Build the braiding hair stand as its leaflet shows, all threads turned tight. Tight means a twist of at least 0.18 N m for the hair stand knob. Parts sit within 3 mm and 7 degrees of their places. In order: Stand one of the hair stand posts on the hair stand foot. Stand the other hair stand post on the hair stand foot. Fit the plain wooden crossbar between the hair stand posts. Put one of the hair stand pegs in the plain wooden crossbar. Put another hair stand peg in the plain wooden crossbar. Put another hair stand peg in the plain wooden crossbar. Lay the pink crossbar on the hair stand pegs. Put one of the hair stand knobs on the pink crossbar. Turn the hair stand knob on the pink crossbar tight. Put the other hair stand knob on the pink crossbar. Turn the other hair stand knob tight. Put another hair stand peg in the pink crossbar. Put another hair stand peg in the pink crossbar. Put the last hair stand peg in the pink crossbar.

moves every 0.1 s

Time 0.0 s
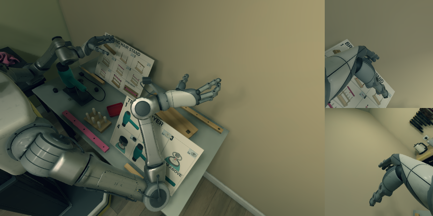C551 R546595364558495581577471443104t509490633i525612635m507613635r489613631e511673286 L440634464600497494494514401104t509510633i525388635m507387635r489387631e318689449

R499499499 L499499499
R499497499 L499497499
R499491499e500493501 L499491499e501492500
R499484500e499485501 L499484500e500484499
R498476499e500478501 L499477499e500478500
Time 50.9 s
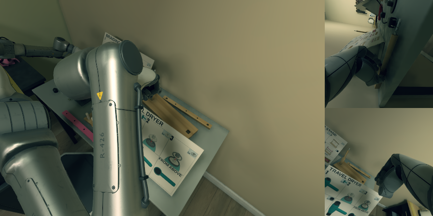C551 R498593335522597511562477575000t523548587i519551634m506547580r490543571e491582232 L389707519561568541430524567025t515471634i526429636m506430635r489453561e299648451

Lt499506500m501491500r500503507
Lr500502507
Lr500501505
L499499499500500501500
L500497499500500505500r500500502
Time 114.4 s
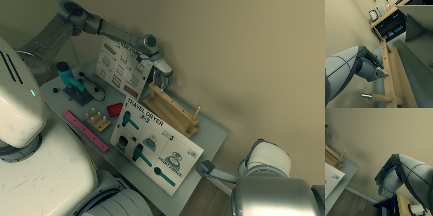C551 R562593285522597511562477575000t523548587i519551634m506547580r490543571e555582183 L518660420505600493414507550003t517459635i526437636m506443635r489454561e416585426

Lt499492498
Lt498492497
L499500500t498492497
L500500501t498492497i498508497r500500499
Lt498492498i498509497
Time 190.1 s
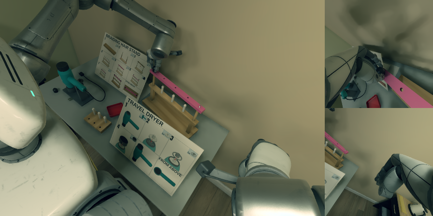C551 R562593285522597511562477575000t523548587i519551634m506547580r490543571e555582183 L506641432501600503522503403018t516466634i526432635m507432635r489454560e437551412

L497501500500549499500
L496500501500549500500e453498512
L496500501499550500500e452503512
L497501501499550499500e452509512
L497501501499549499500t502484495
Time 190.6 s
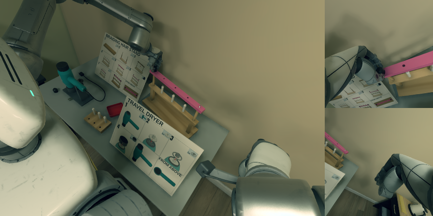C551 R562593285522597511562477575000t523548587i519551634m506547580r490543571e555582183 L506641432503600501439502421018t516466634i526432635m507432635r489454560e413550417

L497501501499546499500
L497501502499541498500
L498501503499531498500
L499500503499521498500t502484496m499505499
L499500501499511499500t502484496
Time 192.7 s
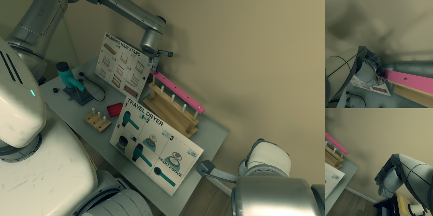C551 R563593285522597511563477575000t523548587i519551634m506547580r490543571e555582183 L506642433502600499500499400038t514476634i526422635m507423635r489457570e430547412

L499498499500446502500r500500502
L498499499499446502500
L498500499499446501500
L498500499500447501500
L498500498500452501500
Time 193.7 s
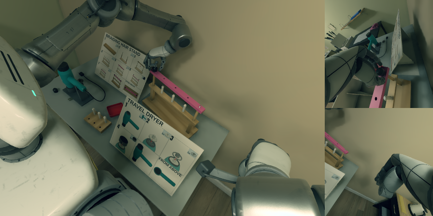C551 R562593285522597511562477575000t523548587i519551634m506547580r490543571e555582183 L506641432500600500599500489038t514477634i526422635m507423635r489457571e454563408

hold
hold
Lt501496500i500504500m500503500
Lt501494500i500505500m500505500
Lt501494500i500505500m500505500
Lt501495500i500505500m500505500
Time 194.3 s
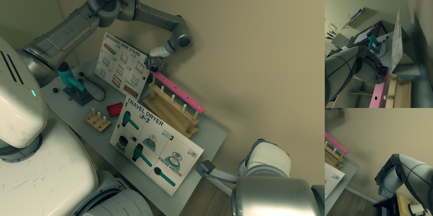C551 R562593285522597511562477575000t523548587i519551634m506547580r490543571e555582183 L506641432500600499599499489028t515471634i526427635m507427635r489457571e454563408

Lt501495500i500505500m500505500
Li500505500m500505500
Lt501495500i500505500m500505500
Lt500500499i500506500m499500500
Lt501493498i499503499m500503499r500500499
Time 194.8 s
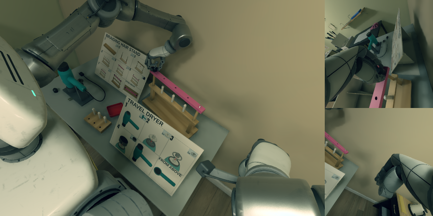C551 R562593285522597511562477575000t523548587i519551634m506547580r490543571e555582183 L506641432500600499599499488021t515469635i526433636m507432636r489457571e454563408

Lt501486496i499505498m500505497r500500497
Lt502483495m500507497
Lt501487497i499505498m500505498r500500497
L498499500501504500500t501488497r500500497
L498499500501511500500t501488497m499506498r500500497
L498499500500522499500t501487496i499506498r500500497
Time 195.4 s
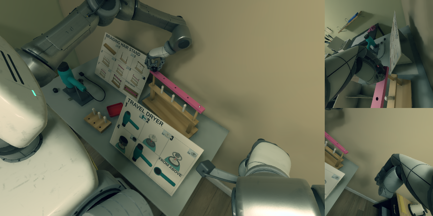C551 R563593285522597511562477575000t523548587i519551634m506547580r489543571e555582183 L506642432500600500598500478018t516467634i526432635m507432635r489457566e454562408

L498499500500532499500t501487496r500499497
L498499500500541500500t501486496i499507498r500499497e487479499
L499499500500547500500t501485495m500507497r500499497
L499499501501551500500t501484495i498508498m500508497
L499499501501552499500t501484495r500499498
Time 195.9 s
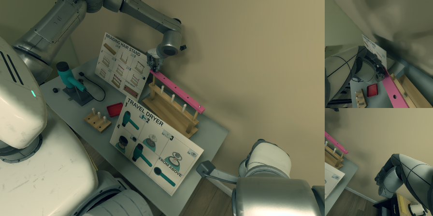C551 R563593285522597511562477575000t523548587i519551634m506547580r490543571e555582183 L507642433500600500552500415018t516466634i525432635m506432635r489455562e445552409

L498499500500551499500t501484495e465484508
L498499500500551499500t501484495r500498499
L498499500500552499500t501484495i499509497
L499499500500552499500t501484495
L498499500500551499500t500484495e454506514
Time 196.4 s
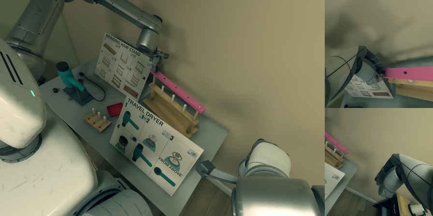C551 R562593285522597511562477575000t523548587i519551634m506547580r490543571e555582183 L507642432500600500463500407018t516466634i525433635m506432635r489453560e424547414

L498499500500551499500t500484495
L498500500500549499500t500484495
L499500500499544499500t500484495
L499499501499535498500t500484495
L499499502499525498500t500484495
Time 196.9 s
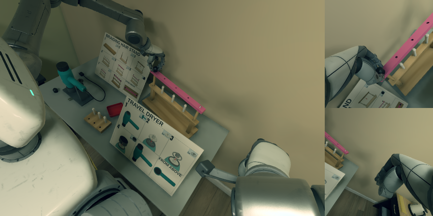C551 R562593286522597511562477575000t523548587i519551634m506547580r490543571e555582183 L507642432499600501409500459017t516466634i525433635m506432635r489453560e405556420

L499499502499516498500t500484495
Lt500484495
Lt500484495
Lt500484495
Lt500484495
Lt500484495
Lt499484495
L499499499t499484495
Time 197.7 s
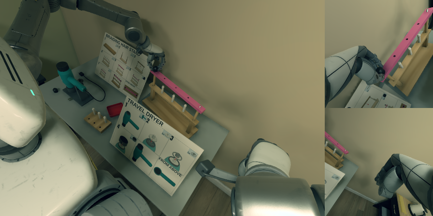C551 R562593285522597511562477575000t523548587i519551634m506547580r490543571e555582183 L507642432501600500405501468017t516466634i525433635m506432635r489453560e401561422

Lt499484495
Lt499484495
Lt499484495
Lt499484495
Lt499488497i499506498m500506498
L499499500500499500500t500496499i500502499m500502499
L499499500500498500500t500501500i500499500m500499500
L499498499500493500500
L499498499500487500500i500499500m500499500e513482493
L499498499500477500500t500501500i500499500m500499500
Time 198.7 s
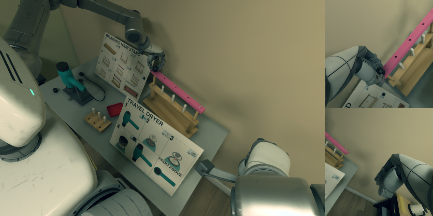C551 R562593286522597511562477575000t523548587i519551634m506547580r490543571e555582183 L507642433501600500409500458021t515468634i526431635m506431635r489453560e404557420

L499498498500468501500t500502500i500497500m500497500
L499498499500458501500t499507500i500493500m500493500r500501503
L500498500501451501500t499508500i500493500m500493500r500501506
L500498501501447501500t499505500r500501506
L499498500501446501500m501498500r500501506
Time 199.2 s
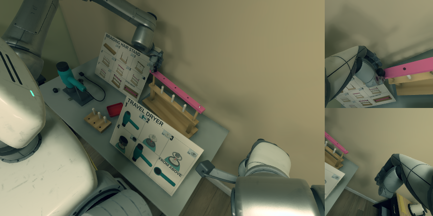C551 R562593285522597511563477575000t523548587i519551634m506547580r490543571e555582183 L507641432501600498462499408036t514476634i526423635m506423635r489455566e421546414

L498499499501446501500i500499500r500502505e553498483
L498499499501446502500
L499499499501446502500r500501502
L499500499500446502500
L498501499500447501500r500500501
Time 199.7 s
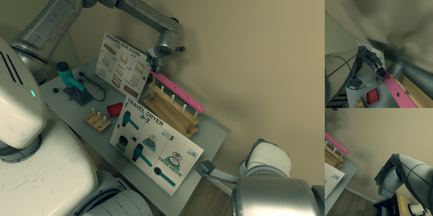C551 R563593285522597511563477575000t523548587i519551634m506547580r490543571e555582183 L507641433501600500554499416037t514476634i526423635m507422635r489457571e444549408

L498500499500448501500
L498500498499452501500
L498500498499459501500e520524498
L498500499500469500500
L498500499500479500500
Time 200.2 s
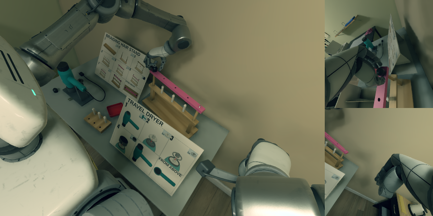C551 R563593285522597511562477575000t523548587i519551634m506547580r489543571e555582183 L506641432500600500598500479037t514476634i526423635m507422635r489457571e455560407

L498500499499489500500
hold
hold
Lt500498500i500502500m500502500
Lt501495500i500505500m500505500
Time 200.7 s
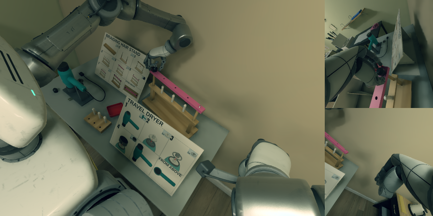C551 R562593285522597511562477575000t523548587i519551634m506547580r490543571e555582183 L506641432500600499599500488035t514475634i526424635m507423635r489457571e455562407

hold
Lt501496500i500505500m500505500
Lt501496500i500505500m500505500
Li500505500m500505500
Lt501496500i500505500m500505500
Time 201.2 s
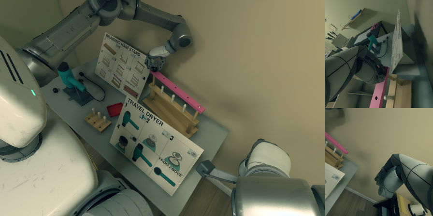C551 R562593285522597511562477575000t523548587i519551634m506547580r490543571e555582183 L506641432500600499599500488022t515469634i526431636m507431636r489457571e455562407

Lt500501500i500505500m500501500
Lt500497499i499502499m500502499
Lt501490497i499504498m499504498r500500498
Lt502483495i499505498m499506497r500500497
Lt501487497i499505499m500505498r500500497
L499499499500501500500t501489497r500500497
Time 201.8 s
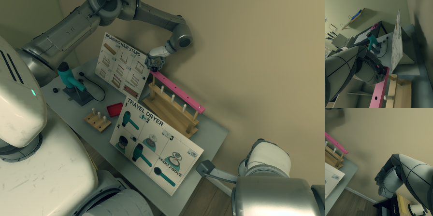C551 R563593285522597511562477575000t523548587i519551634m506547580r490543571e555582183 L506641432500600499599500488019t516468634i526433635m506432635r489457569e455562407

L499499499500508500500t500489497i499506498m500506498r500500497
L498499500500516499500t500489497r500500497
L498499500500527499500t500488497r500500497
L498499500500537500500t501487497i499506498r500499497
L498499500500545500500t501486496i499507498m500507497r500499497
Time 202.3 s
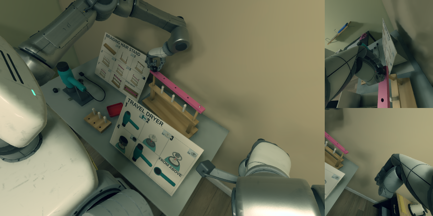C551 R562593285522597511562477575000t523548587i519551634m506547580r490543571e555582183 L506641432500600499588500453019t516468634i526433635m507432635r489456564e452556407

L499499500500549499500t501484495r500499497e478476501
L499499500500551499500t501484495i499508498r500499498
L498499500500552500500t501484496
L498499500500552500500t500485496r500498499
L499499500500551499500t500485495
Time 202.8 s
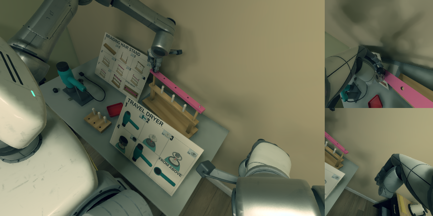C551 R562593285522597511562477575000t523548587i519551634m506547580r490543571e555582183 L507641432499600499517500401018t516467634i526433635m507432635r489454561e436546409

L499499500500551499500t500485495e456497513
L498499500500551499500t500485495
L498499500499552499500t500485495
L498500500499551499500t500485495e455517517
L498500500499546498500t500485496
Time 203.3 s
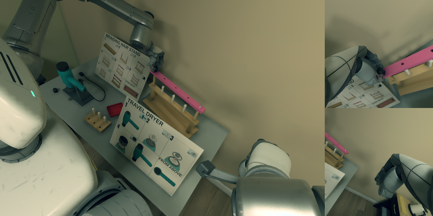C551 R562593285522597511562477575000t523548587i519551634m506547580r490543571e555582183 L507641432498600500431499428018t516467634i526433635m507433635r489453560e413548416

L498499501499540498500t500485496
L499499502498530499500t500485496
L499499502498520499500t500484496
L499499501499511498500t500484495
Lt500484495
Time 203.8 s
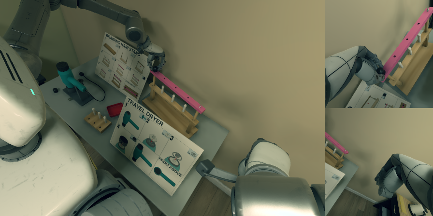C551 R562593286522597511562477575000t523548587i519551634m506547580r490543571e555582183 L507641432500600500405500468018t516467634i526433635m507432635r489453560e402559421

Lt500484495
L499499499t500485495
Lt500488497i498506498m500506498
L499499500500499500500t500496499i499502499m500502499
L499499500500497500500t500501500i500499500m500499500
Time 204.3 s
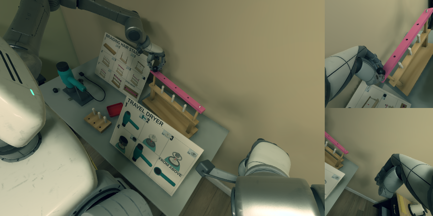C551 R562593286522597511562477575000t523548587i519551634m506547580r490543571e555582183 L507641432500600500405500468020t516468634i526433635m507432635r489453560e402560421

L499499499500492500500
L499500498499486500500i500499500m500499500
L499499498499477501500t500501500i500499500m500499500e521475489
L499500499500468501500t500502500i500497500m500497500
L499498500501457501500t499507500i500492500m500494500r500501503
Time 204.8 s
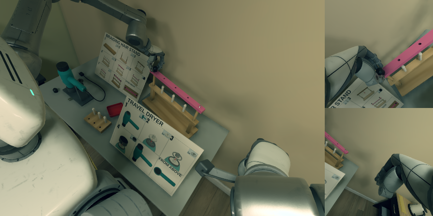C551 R562593285522597511563477575000t523548587i519551634m506547580r490543571e555582183 L507642432500600498425499434025t515471634i526430635m507429635r489453560e409550417

L499498500501450501500t499507500i500492500m500493500r500501506
L499498500501447501500t499505500r500501506e552484481
L499499500501446501500t500501500r500501506
L499499500501446502500m500499500r500502505
L498499500501446502500r500502504
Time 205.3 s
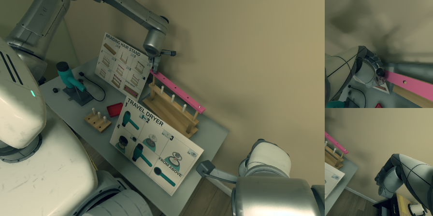C551 R563593285522597511563477575000t523548587i519551634m506547580r490543571e555582183 L507641432501600499510498400037t514476634i526423635m507423635r489456570e432544410

L498500499501446502500i499500500
L498500499500446502500e543517488
L498500499500446502500
L498500499500448501500
L499500498499453501500
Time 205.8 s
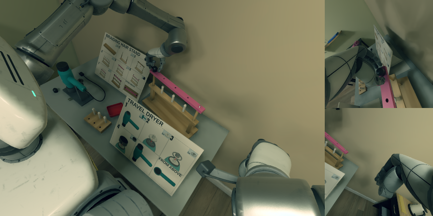C551 R563593285522597511563477575000t523548587i519551634m506547580r490543571e555582183 L506641432501600500587500450037t514476634i525423635m507422635r489457571e451552406

L498500498499459501500
L498500499499469501500
L498500499500479500500
L499500499500489500500
hold
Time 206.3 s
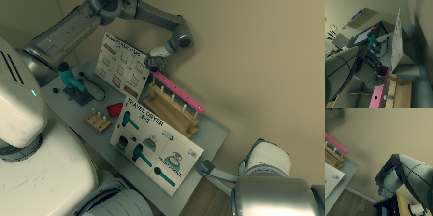C551 R562593285522597511562477575000t523548587i519551634m506547580r490543571e555582183 L507641432500600500599500489037t514476634i525423635m507422635r489457571e456561406

hold
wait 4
L497500500
hold
hold
hold
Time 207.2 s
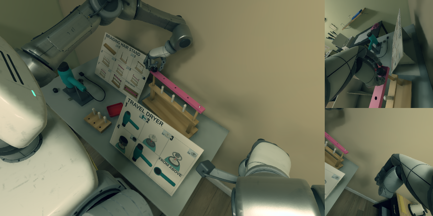C551 R562593285522597511562477575000t523548587i519551634m506547580r490543571e555582183 L506641432500600500599500489037t514476634i525423635m507422635r489457571e456561406

Lt500497500i500503500m500503500
Lt501496500i500505500m500505500
Lt501496500m500505500
Lt501496500i500505500m500505500
Li500505500m500505500
Lt500497500i500505500m500505500
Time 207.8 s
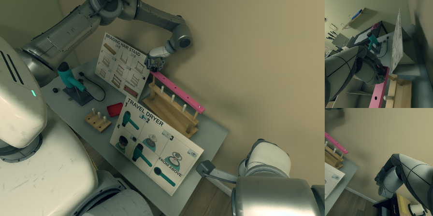C551 R562593285522597511562477575000t523548587i519551634m506547580r490543571e555582183 L506641432500600500599500489025t515470634i525430635m507430635r489457571e456561406

Lt500497500i500505500m500505500
Lt500499500i500505500m500505500
Li500501500m500501500
Lt501492498i500503498m500502498r500500499
Lt501485496i499505498m499504497r500500497
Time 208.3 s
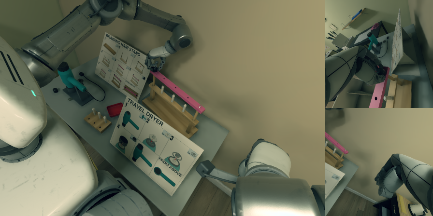C551 R562593285522597511562477575000t523548587i519551634m506547580r490543571e555582183 L506642432500600500599500489019t515469634i526433635m507433635r489457570e456561407

Lt502482495i499507498m499507497
L499499500500504499500t501484495r500500497
L498498500500512499500t501485496i499509497m500508497r500500497
L498498500500522500500t501485496r500500497
L498498500500532500500t501485496r500500497
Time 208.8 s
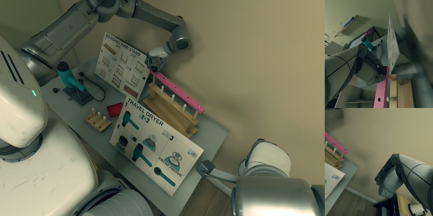C551 R562593285522597511562477575000t523548587i519551634m506547580r490543571e555582183 L506642432500600500594500467018t516468634i526434635m507434635r489457565e455558406

L499498500500541500500t501484495r500499497e488477497
L498499500500547500500t501484495r500499497
L498499500500550499500t501484495r500499497
L499498500500551499500t501484496r500499498
L499498500500552499500t501485496e466483507
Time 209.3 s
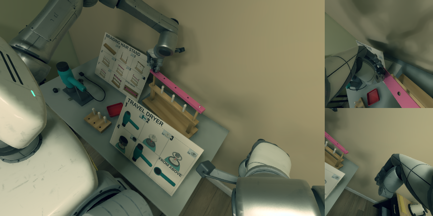C551 R562593285522597511562477575000t523548587i519551634m506547580r490543571e555582183 L506642432500600499536500407018t516468634i526434635m507434635r489455561e443547407

L499499500500552499500t501484495r500498499
L498499499500552499500t501484495
L498499500500551499500t501484495
L498499500499551499500t501485495e454507516
L498499500499552499500t501485495
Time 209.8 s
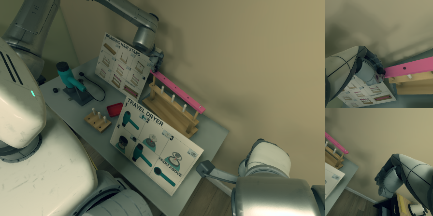C551 R562593285522597511562477575000t523548587i519551634m506547580r490543571e555582183 L507642432498600499446499416018t516468634i526434635m507434635r489453560e421545413

L498499500499549499500t501485495
L499499500499544498500t501484496
L499499502499535498500t501484496
L499499502499525498500t501484496
L499499501499515498500t501484496
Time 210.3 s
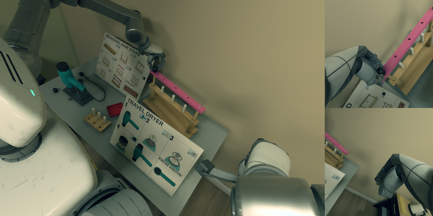C551 R562593286522597511562477575000t523548587i519551634m506547580r490543571e555582183 L507642432499600500406499465018t516468634i526434635m507434635r489453560e404557420

Lt501484495
Lt501484495m500506498
L499499500499500500500t501484495i498509497
Lt501484495
Lt501484495
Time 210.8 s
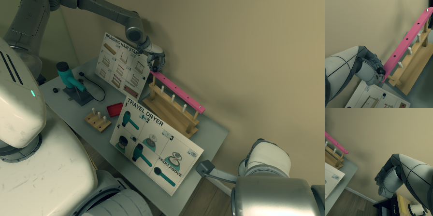C551 R562593286522597511562477575000t523548587i519551634m506547580r490543571e555582183 L507642432499600499405499468018t516468634i526434635m507434635r489453560e402559421

Lt501484495
Lt501484495
L499498498t501484495
Lt501484495
L500498498t500484495
Lt500484495
Lt500484495
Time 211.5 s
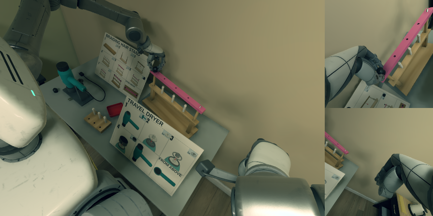C551 R562593285522597511562477575000t523548587i519551634m506547580r490543571e555582183 L507642432499600499405499468018t516468634i526434635m507434635r489453560e403559421

Lt500484495
Lt500488497i499507498m500505498
L499498500500499499500t500496499i500502499m500502499
L499498500500498499500t500501500i500499500m500499500
L498498500500493500500e507489496
L498498499500487500500i500499500m500499500
L499498499500478500500t500501500m500499500
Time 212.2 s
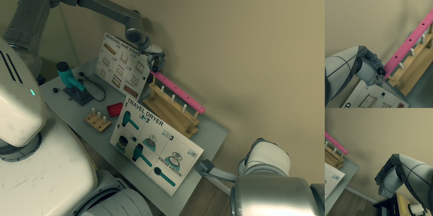C551 R562593286522597511562477575000t523548587i519551634m506547580r490543571e555582183 L507641432500600499409500458022t515470634i526432635m507432635r489453560e405555419

L499499499501468501500t500502500i500497500m500497500
L499499500501458501500t499506500i499492500m500492500r500501503
L499498501501451500500t499507500i499491500m500491500r500501506
L499498501501447501500t499505500i500494500r500501506e550485481
L498499500501446501500t500501500r500501506
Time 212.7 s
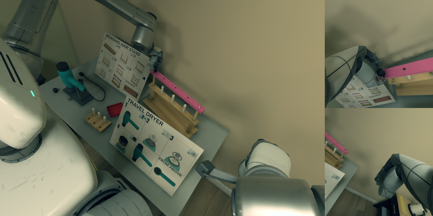C551 R562593285522597511563477575000t523548587i519551634m506547580r490543571e555582183 L507641432502600498462499408037t514477634i525423635m507423635r489454566e423543412

L498499500501446502500r500502505
L498499500501446502500
L498500499500446502500r500501502e547512487
L498501499500446501500
L498500499500446501500r500500501
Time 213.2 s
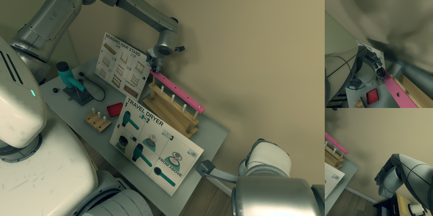C551 R563593285522597511562477575000t523548587i519551634m506547580r489543571e555582183 L507641433502600500562499422037t514476634i526423635m507422635r489457571e448548405

L497501499500448501500
L498500499499453501500
L498500499499459501500
L498500499499469500500
L498501499499479500500
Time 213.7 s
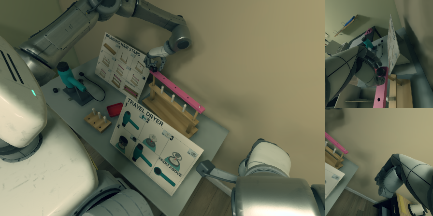C551 R563593285522597511562477575000t523548587i519551634m506547580r490543571e555582183 L506641432501600501598500478037t514476634i526423635m507422635r489456571e455558406

L498500499499489500500
L498500499
hold
hold
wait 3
L497500501
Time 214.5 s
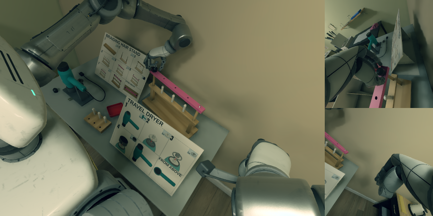C551 R562593285522597511562477575000t523548587i519551634m506547580r490543571e555582183 L506641432501600500599499488037t514476634i526423635m507422635r489456571e456560406

hold
hold
hold
Lt501497500i500503500m500503500
Lt501495500i500505500m500505500
Lm500505500
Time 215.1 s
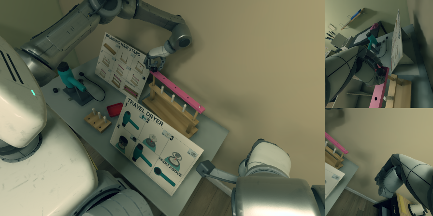C551 R562593285522597511562477575000t523548587i519551634m506547580r490543571e555582183 L506641432501600500599499488030t515473634i526426635m507426635r489456571e456560406

Lt501496500i500505500m500505500
Lt501496500i500505500m500505500
Li500505500m500505500
Lt501496500i500505500m500505500
Lt500501500i500505500m499500500
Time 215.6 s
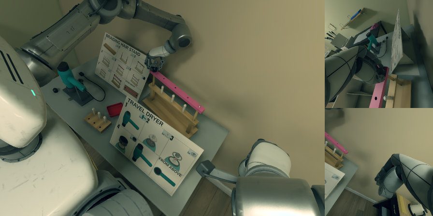C551 R562593285522597511562477575000t523548587i519551634m506547580r490543571e555582183 L506641432501600500599499488021t515470635i526433636m507432636r489456571e456560406

Li500505500m500499500
Lt501495499i499501499m500503499
Lt501487497i499503498m500506498r500500497
Lt501487497
L499499500500504500500t501487497i499505499m500506498r500500497
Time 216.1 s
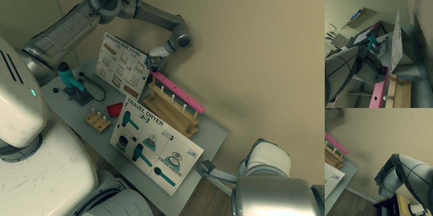C551 R562593285522597511562477575000t523548587i519551634m506547580r490543571e555582183 L506641432500600500599500487019t515468634i526434635m507432635r489456569e456560406

L499499500500511500500t501488497r500500497e502493495
L498499500500522500500t501488497r500500497
L498499499501532500500t501488497i499506498r500500497
L498499500501541499500t501487497m499507498r500500497
L499499500500547499500t501485496i499507498m499508497r500499497
